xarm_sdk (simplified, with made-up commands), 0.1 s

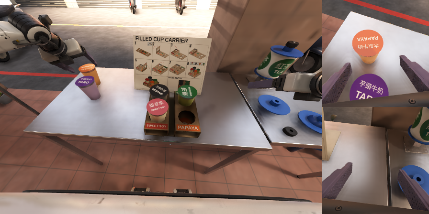R 496 -412 986, 74 -8 -67, -11 -99 0, 101. L 655 419 970, 61 16 -78, 41 -90 13, 107. Base. Camera 147 2 1265, 64 2 -77, 3 -100 0
right.set_servo_cartesian([495.7, -411.6, 985.9, -180.0, -48.1, -6.4])
right.set_gripper_position(670)
left.set_servo_cartesian([655.3, 418.6, 970.3, 170.5, -37.8, 30.3])
left.set_gripper_position(708)
base.move(0.0, 0.0, 0.0)

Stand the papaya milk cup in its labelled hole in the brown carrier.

right.set_servo_cartesian([495.7, -411.7, 985.7, -180.0, -48.1, -6.5])
left.set_servo_cartesian([682.9, 449.0, 961.2, 179.4, -44.1, 17.4])
base.move(0.1, -0.1, 0.0)
